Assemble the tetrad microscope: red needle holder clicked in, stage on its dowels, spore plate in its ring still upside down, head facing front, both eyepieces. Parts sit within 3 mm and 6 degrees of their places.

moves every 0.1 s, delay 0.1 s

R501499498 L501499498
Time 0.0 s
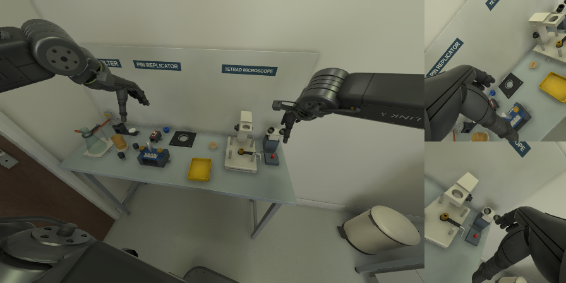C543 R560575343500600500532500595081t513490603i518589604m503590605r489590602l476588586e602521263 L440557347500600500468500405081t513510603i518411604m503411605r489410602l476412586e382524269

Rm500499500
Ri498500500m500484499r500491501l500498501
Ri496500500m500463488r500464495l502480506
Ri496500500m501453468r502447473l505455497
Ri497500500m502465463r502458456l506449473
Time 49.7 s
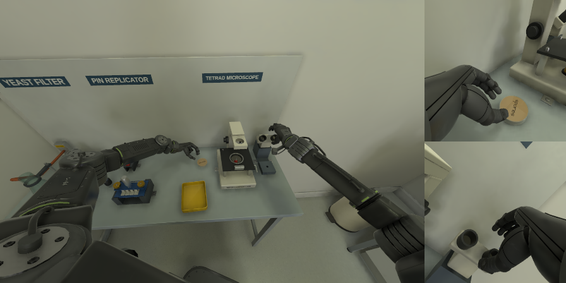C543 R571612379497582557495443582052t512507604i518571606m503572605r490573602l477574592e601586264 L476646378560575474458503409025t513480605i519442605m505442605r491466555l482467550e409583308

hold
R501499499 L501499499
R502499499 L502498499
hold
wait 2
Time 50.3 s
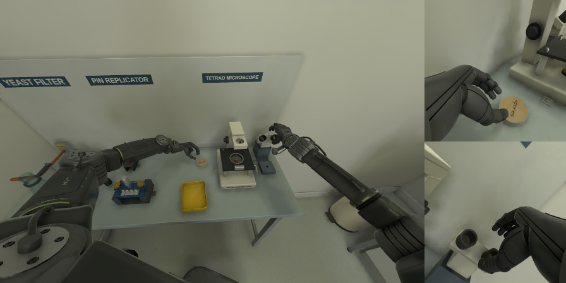C543 R571612379497582557495443582052t512507604i518571606m503572605r490573602l477574592e601586264 L477646378560575474458503409025t513480605i519442605m505442605r491466555l482467550e409583308

hold
Lt500501500i500499501
Lt500507501i500491502m500507495
Lt500518501i497480501m499516482
Lt500526499i495475498m500520467
Lt500523498i495479497m501513466
Li496488497m501505480
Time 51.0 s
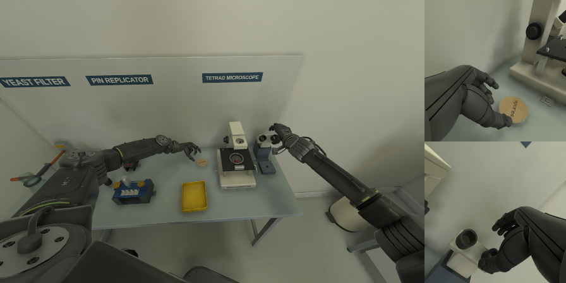C543 R572612379497582557495443582052t512507604i518571606m503572605r490573602l477574592e601586264 L477646378560575474458503409043t512496606i517422607m504459586r491466555l482467550e409583308

Lm500501492
Li499499500m500500496
Lt500501500
hold
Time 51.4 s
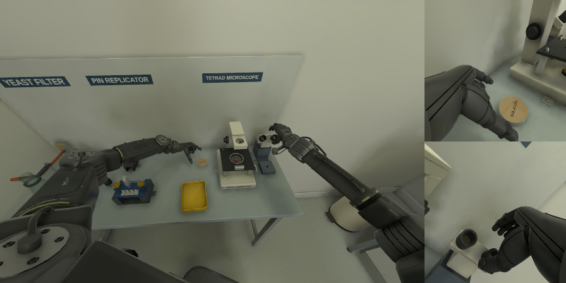C543 R571612379497582557495443582052t512507604i518571606m503572605r490573602l477574592e601586264 L477646378560575474458503409060t512510603i513410604m505464565r491466555l482467550e409583308

L501500498t500497501i499503501m500500499
L503503498t500496501i499503501
L506507497t500490503i500510503m500500498r500500499l500500499
L510512496t500498501i500503501m500500499r500500501l501500500
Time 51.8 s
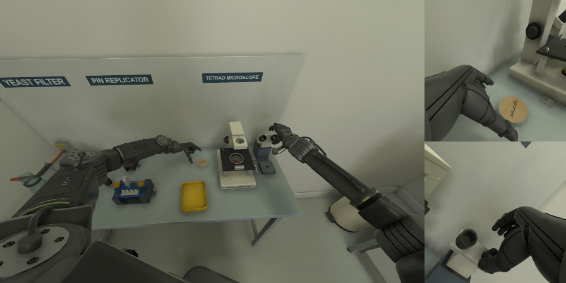C543 R571612379497582557495443582052t512507604i518571606m503572605r490573602l477574592e601586264 L477647378560575474458503410057t513508604i512414605m505464563r491466555l482467550e409583308

L514516495i500499500m500500501
L515517494m500500501
L513515493
L511512494
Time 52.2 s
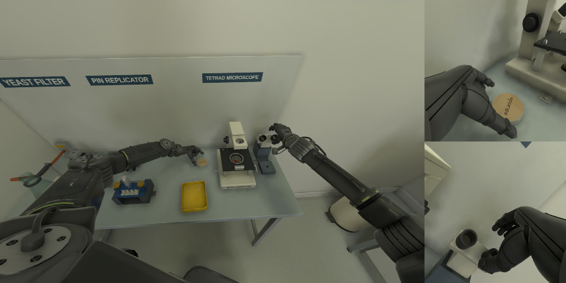C543 R571612379497582557495443582052t512507604i518571606m503572605r490573602l477574592e601586264 L481652376560575474457502410053t513505605i513416606m505464563r492466556l483467550e413587309

R500499498 L508509495
L505505496
hold
hold
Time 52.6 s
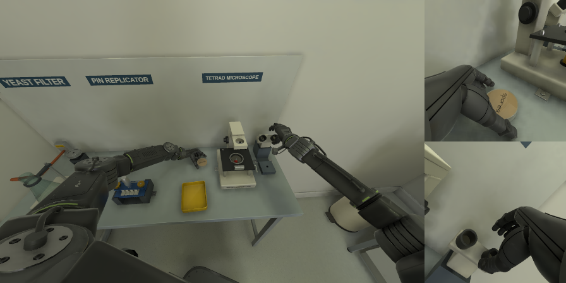C543 R571612379497582557495443582052t512507604i518571606m503572605r490573602l477574592e601586264 L484656375560575474457503410053t513506605i512416605m505464563r492466556l483467550e415589309

hold
Lt500497500i500502500
Lt500496500i500503500
Lt500496500i500502500
Lt500496500i500499499
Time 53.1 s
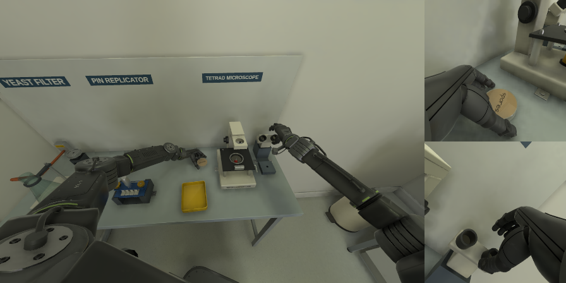C543 R571612379497582557495443582052t512507604i518571606m503572605r490573602l477574592e601586264 L484656375560575474458503410049t513503605i513420606m505464562r492466556l483467550e415589309

Lt500496500
L501499499t500496500
Lt500497500i500492498
Lt500497500
L500499499t500497500
